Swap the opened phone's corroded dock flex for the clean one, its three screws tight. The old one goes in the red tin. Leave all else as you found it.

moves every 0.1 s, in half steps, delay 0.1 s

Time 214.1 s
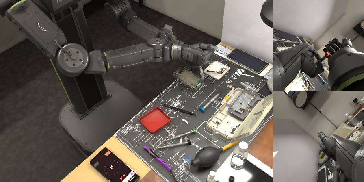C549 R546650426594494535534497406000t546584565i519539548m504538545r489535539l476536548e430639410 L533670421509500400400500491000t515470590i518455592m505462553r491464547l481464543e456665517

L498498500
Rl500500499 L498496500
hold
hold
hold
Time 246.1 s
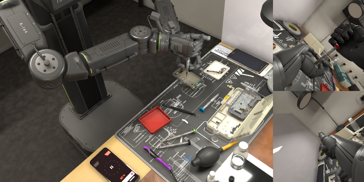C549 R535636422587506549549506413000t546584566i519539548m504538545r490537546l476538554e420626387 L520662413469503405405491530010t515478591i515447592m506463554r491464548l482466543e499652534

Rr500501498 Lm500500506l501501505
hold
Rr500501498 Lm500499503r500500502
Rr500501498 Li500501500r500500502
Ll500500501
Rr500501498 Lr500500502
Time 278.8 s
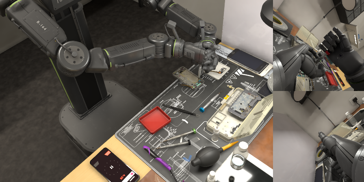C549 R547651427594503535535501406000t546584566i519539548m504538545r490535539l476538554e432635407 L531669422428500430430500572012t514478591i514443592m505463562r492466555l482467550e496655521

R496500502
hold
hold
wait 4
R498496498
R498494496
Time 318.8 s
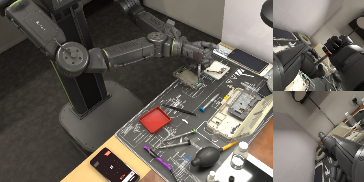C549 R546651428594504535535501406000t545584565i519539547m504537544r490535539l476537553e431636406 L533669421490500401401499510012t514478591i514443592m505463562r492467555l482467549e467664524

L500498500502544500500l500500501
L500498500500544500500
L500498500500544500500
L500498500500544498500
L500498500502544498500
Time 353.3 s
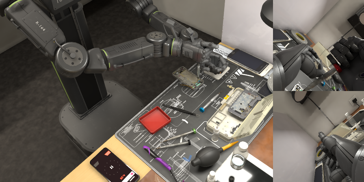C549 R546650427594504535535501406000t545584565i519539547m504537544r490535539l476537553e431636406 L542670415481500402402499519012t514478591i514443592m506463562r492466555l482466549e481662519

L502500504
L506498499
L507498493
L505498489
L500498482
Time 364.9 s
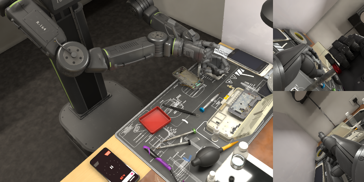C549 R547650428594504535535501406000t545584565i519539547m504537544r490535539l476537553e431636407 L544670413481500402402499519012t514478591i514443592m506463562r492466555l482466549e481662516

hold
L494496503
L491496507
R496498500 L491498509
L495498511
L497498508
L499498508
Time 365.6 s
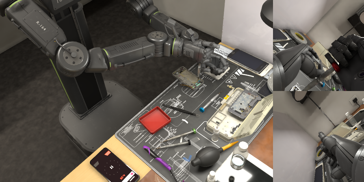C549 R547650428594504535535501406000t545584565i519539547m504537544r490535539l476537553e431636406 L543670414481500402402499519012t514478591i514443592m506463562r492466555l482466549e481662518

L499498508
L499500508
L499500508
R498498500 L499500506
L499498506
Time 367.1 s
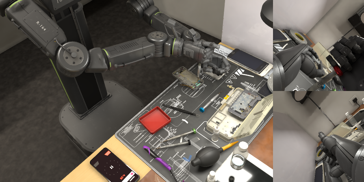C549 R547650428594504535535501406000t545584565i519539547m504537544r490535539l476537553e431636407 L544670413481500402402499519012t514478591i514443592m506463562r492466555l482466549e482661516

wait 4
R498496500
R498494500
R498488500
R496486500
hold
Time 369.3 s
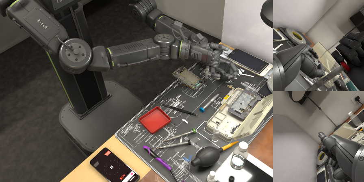C549 R553648421594501535535502406000t545584565i519539547m504537544r490535539l476537553e434633407 L551671407481499402402500519012t514478591i514443592m506463562r492466555l482466549e484660508

R505510493 L505498493
R500508498
Re506496503
R498500500
hold
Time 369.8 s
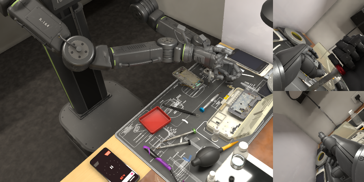C549 R554650420594501535535502406000t545584565i519539547m504537544r490535539l476537553e436633410 L552671406481500402402499519012t514478591i514443592m506463562r492466555l482466549e486659505

hold
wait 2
R498504500
R498508500500500498500
R496508500
R496504500
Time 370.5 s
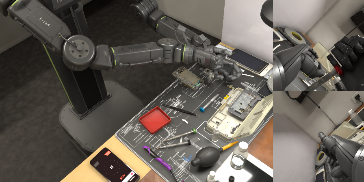C549 R555651420594501535535502406000t545584565i519539547m504537544r490535539l476537553e436633410 L552671406481500402402499519012t514478591i514443592m506463562r492466555l482466549e486659505

hold
hold
hold
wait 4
R498486500
R498476500
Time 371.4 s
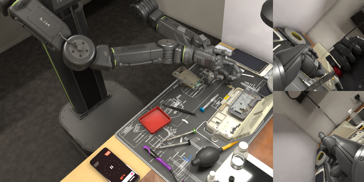C549 R554652420594501535535502406000t545584565i519539547m504537544r490535539l476537553e436633410 L552671406481500402402499519012t514478591i514443592m506463562r492466555l482466549e486659505

R496476500
R496484500
hold
hold
hold
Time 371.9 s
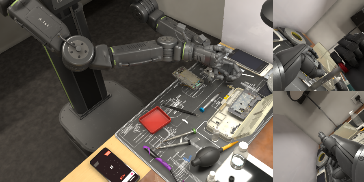C549 R554649420594501535535502406000t545584565i519539547m504537544r490535539l476537553e436632409 L552671406481500402402499519012t514478591i514443592m506463562r492466555l482466549e486659505

hold
hold
R496510500
R496520500
R498520500
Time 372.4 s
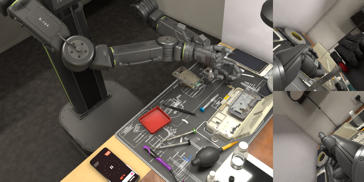C549 R554649420594501535535502406000t545584565i519539547m504537544r490535539l476537553e436633409 L552671406481500402402499519012t514478591i514443592m506463562r492466555l482466549e486659505

hold
hold
R496500500
hold
hold
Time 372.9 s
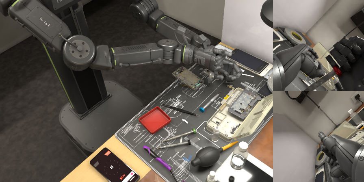C549 R555652420594501535535502406000t545584565i519539547m504537544r490535539l476537553e436633411 L552671406481500402402499519012t514478591i514443592m506463562r492466555l482466549e486659505

hold
hold
hold
hold
R496486500
R496476500
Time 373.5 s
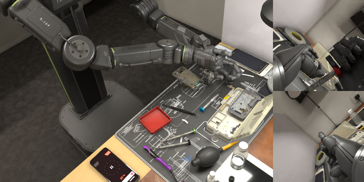C549 R554652420594501535535502406000t545584565i519539547m504537544r490535539l476537553e436633411 L552671406481500402402499519012t514478591i514443592m506463562r492466555l482466549e486659505

R498476500
L498496500
hold
hold
hold
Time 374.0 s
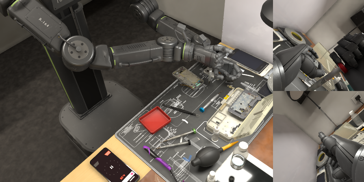C549 R555649420594501535535502406000t545584565i519539547m504537544r490535539l476537553e436633409 L552671406481500402402499519012t514478591i514443592m506463562r492466555l482466549e486659505

R496498500
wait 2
R484492504e494498485 L484496504
R471488509 L471494509
R455488513500500502500 L453492515
R446492518 L446488518
R447500516 L447492516
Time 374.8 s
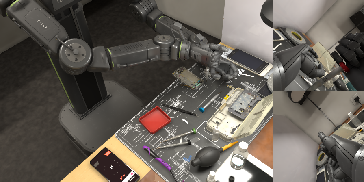C549 R551648421594501535535502406000t545584565i519539547m504537544r490535539l476537553e433633406 L549670407481500402402499519012t514478591i514443592m506463562r492466555l482466549e484660508

R457506515 L459494513
R473510509 L473498509
R485510506 L485498506
hold
hold
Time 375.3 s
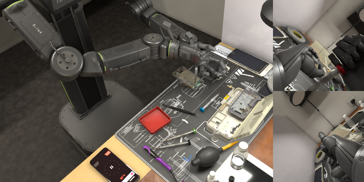C549 R543649424594502534534502406000t545584565i519539547m504537544r490535539l476537553e427637403 L541670410481500402402499519012t514478591i514443592m506463562r492466555l482466549e480662515

hold
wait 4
R498500500
hold
R498502502
R498502502
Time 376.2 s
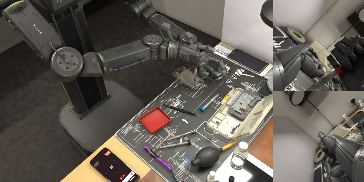C549 R543650424594502535535502406000t545584565i519539547m504537544r490535539l476537553e427637403 L541670410481500402402499519012t514478591i514443592m506463562r492466555l482466549e480662515

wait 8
R498496500
hold
R498498500
hold
R498500500
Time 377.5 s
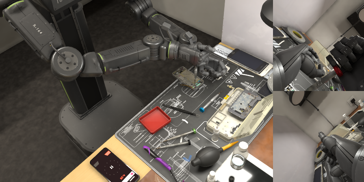C549 R543650424594502535535502406000t545584565i519539547m504537544r490535539l476537553e427637403 L541670410481500402402499519012t514478591i514443592m506463562r492466555l482466549e480662515

hold
hold
hold
hold
hold
hold
R496500500
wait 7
L502498520
L507498540500502500500
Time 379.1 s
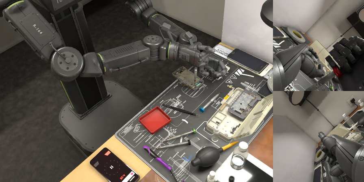C549 R543650424594502535535502406000t545584565i519539547m504537544r490535539l476537553e427637403 L541670410481500402402499519012t514478591i514443592m506463562r492466555l482466549e480662515

R498498500 L508498549500516500500e527490545
L503496546500532500500e543482543
L490496535500542500500e550480535
L473498527500546500500e543480527
L458498523500548498500
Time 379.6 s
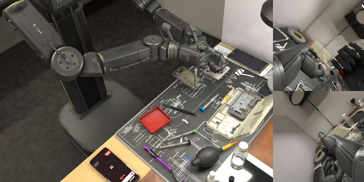C549 R543650424594502535535502406000t545584565i519539547m504537544r490535539l476537553e427637403 L541669418467500405405499533012t514478591i514443592m506463562r492466555l482466549e485660523

L452498520500550498500
L453498509500550500500
L459498497500548500500
L468498486500538500500
L474498483500526500500
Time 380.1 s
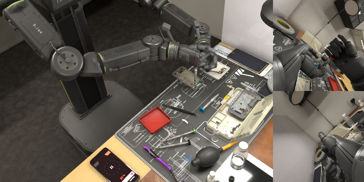C549 R543650424594502535535502406000t545584565i519539547m504537544r490535539l476537553e427637403 L531669421434500424424500566012t514478591i514443592m506463562r492466555l482466549e494656523

L480498484500514500500
L486498487
L491498493
R498500500
hold
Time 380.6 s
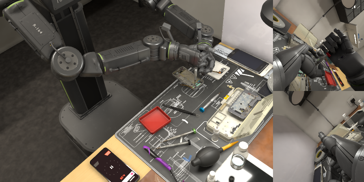C549 R543650424594502535535502406000t545584565i519539547m504537544r490535539l476537553e427637403 L528669419428499430430500572012t514478591i514443592m506463562r492466555l482466549e495656521

hold
hold
Lt500496500i500505500l501501501
hold
Li501505500
Lt501498500i501505500
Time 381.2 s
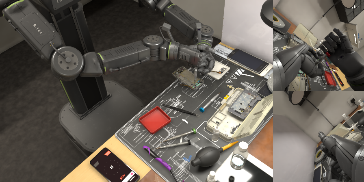C549 R543651424594502535535502406000t545584565i519539547m504537544r490535539l476537553e427637404 L528669419428499430430500572007t514475591i515447592m506463562r492466555l482467550e495656521

Li501505500
Lt500498500i500505500
Lt500498500i500505500
Lt500497500i500500499
Lt500496499i500499499
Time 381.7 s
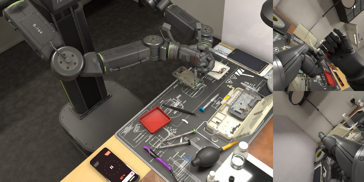C549 R543651424594502535535502406000t545584565i519539547m504537544r490535539l476537553e427637403 L528669419428499430430500572002t515472591i515452593m506463562r492466555l482467550e495656521

Lt500496499i500499499
Lt500496500
Lt500500499i500503499
Lt500497498i501505498m500500499r500500499l500500499
Lt501495496i502507496m500500497r500500497l500500498
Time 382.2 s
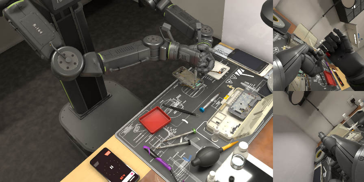C549 R543651424594502535535502406000t545584565i519539547m504537544r490535539l476537553e427637403 L528669419428499430430500572000t515470591i515451592m506463562r492466555l482467550e495656521

Li501506497l501500498
L498500500t501494498i501506497m500500497l501500498
Lm500500497r500500498l501500498
L498500500t500495498r500500498l500500498
Lm500500497r500500498l500500498
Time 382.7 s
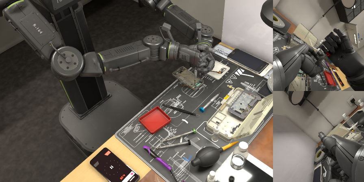C549 R543651424594502535535502406000t545584565i519539547m504537544r490535539l476537553e427637404 L528669419428499430430500572000t515468590i516453591m506463557r492466552l483467547e495656521

Li501506497r500500498l500500498
L496500498
Lm500500498r500500498l500499498
hold
hold
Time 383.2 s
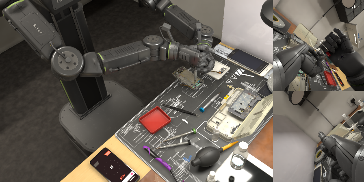C549 R543651424594502535535502406000t545584565i519539547m504537544r490535539l476537553e427637403 L528670418428499430430500572000t515468590i516453591m506463554r492466549l482467544e495656521

Lm500499499r500499499l500499499
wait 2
L496502498
Lr499499499
hold
R498498500
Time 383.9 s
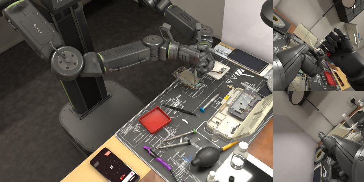C549 R543651424594502535535502406000t545584565i519539547m504537544r490535539l476537553e427637403 L528670418428499430430500572000t515468590i516453591m506462553r492465548l482465543e495656520

hold
hold
hold
L496500500500486500500
L496500500500472500500
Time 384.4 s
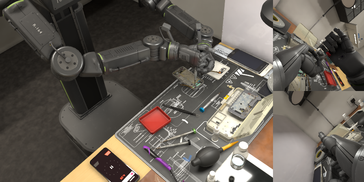C549 R543651424594502535535502406000t545584565i519539547m504537544r490535539l476537553e427637403 L528670418428500430430500572000t515468590i516453591m506462553r491464547l482465543e495656520

L496500500500460500500
L496500500500456500500
L496500500500456500500
L496500500500456500500e446518516
L496500502500456500500
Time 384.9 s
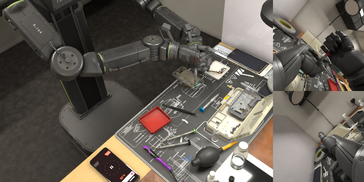C549 R543651424594502535535502406000t545584565i519539547m504537544r490535539l476537553e427637403 L528670418451500413413500549000t515469590i516453591m506462553r491464547l482465543e486659525

L496500500500454500500
L496500500500454500500
L496500500500456500500
L496500500500456500500
L498500500498456500500
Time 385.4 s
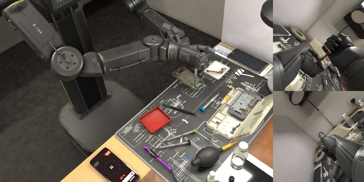C549 R543651424594502535535502406000t545584565i519539547m504537544r490535539l476537553e427637403 L529670418481500402402500519000t515469590i516453591m506462553r491464547l482465543e474663526

L498500500498454500500
L498500500500456500500
L496500502500468500500
hold
L500500502
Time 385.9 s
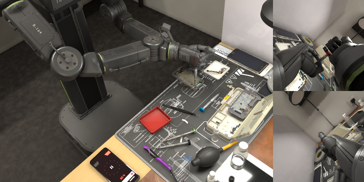C549 R543650424594501535535502406000t545584565i519539547m504537544r490535539l476537553e427637403 L529670418509500400400500491000t515469590i516454591m506462553r491464547l482465543e452664513

hold
hold
hold
hold
hold
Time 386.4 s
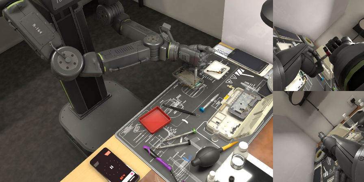C549 R543650424594501535535502406000t545584565i519539547m504537544r490535539l476537553e427637404 L529670418510500401401500490000t515469590i516454591m506462553r491464547l482465543e449664511

hold
hold
Lt500497499i500503498
Lt500500499i500501500
Lt500501500i500499500
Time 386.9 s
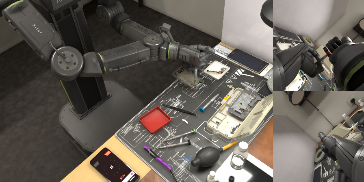C549 R543650424594501535535502406000t545584565i519539547m504537544r490535539l476537553e427637404 L529670418510500401401500490000t515469590i516454591m506462553r491464547l482465543e449664510

Lt500502500i500498500
L498498500t500502500i500497500
Lt500503500i500497500
Lt499508501i499492500m500501503r500500502l500500502
Lt499507501m500501506r500501503l500501503
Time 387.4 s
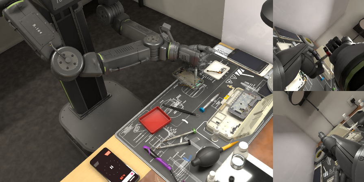C549 R543651424594502535535502406000t545584565i519539547m504537544r490535539l476537553e427637403 L529670418511500401401500489006t515474590i516449591m506463553r491464547l482465543e449664511

Lt499504500i499494500m500502506r500501506l501502503
Lm500500505r500501505l501501504
Lm500500504r500500503l500500503
Lr500500502
L500496500500508500500r500500502l500500501
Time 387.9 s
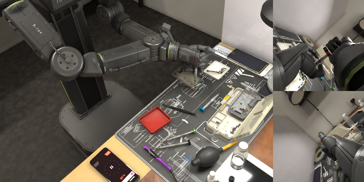C549 R543651424594502535535502406000t545584565i519539547m504537544r490535539l476537553e427637403 L529670418510500401401500490012t514478590i515443591m506464561r491465553l482467548e449664511

L500496502500522500500l500500501
L500496502500534500500
L500498504500542500500r500501501e622492579
L500500502500544500500l501500501
L500500502502544500500
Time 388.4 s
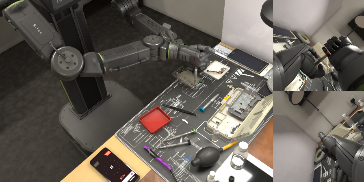C549 R543651424594502535535502406000t545584565i519539547m504537544r490535539l476537553e427637403 L529669418488499401401500512012t514478590i515443591m506464562r491466556l482467549e468664524

L500500500502544500500
L500498502502544500500
L500498502500544500500
L500498500500546500500
L500498500500546498500
